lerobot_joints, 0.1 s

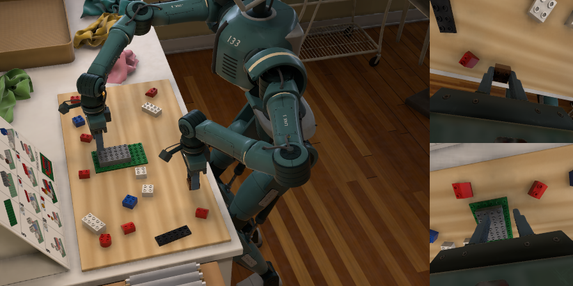R joints 95 -6 -110 53 -73 77 52, 535 54 872, 0 -1 -100, 8 -100 1, 48. L joints 85 80 -95 137 -98 84 -121, 297 289 871, 0 0 -100, 2 -100 0, 31. Torso joints 346. Base. Camera 584 1429 2035, -22 -72 -66, -96 27 3
{"right_j1.pos": 95.3, "right_j2.pos": -6.1, "right_j3.pos": -110.4, "right_j4.pos": 52.9, "right_j5.pos": -73.0, "right_j6.pos": 77.2, "right_j7.pos": 51.5, "right_grip.pos": 44, "left_j1.pos": 85.5, "left_j2.pos": 80.1, "left_j3.pos": -95.3, "left_j4.pos": 137.5, "left_j5.pos": -97.7, "left_j6.pos": 84.0, "left_j7.pos": -120.8, "left_grip.pos": 28, "t1.pos": 345.8, "forward.pos": 0.0, "left.pos": 0.0, "turn_left.pos": 0.0}

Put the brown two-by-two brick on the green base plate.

{"right_j1.pos": 97.4, "right_j2.pos": 2.4, "right_j3.pos": -112.2, "right_j4.pos": 58.0, "right_j5.pos": -71.7, "right_j6.pos": 76.4, "right_j7.pos": 42.2, "right_grip.pos": 40, "left_j1.pos": 90.7, "left_j2.pos": 68.7, "left_j3.pos": -98.1, "left_j4.pos": 133.6, "left_j5.pos": -94.7, "left_j6.pos": 84.6, "left_j7.pos": -113.6, "left_grip.pos": 16, "t1.pos": 344.8, "forward.pos": 0.0, "left.pos": 0.0, "turn_left.pos": 0.0}
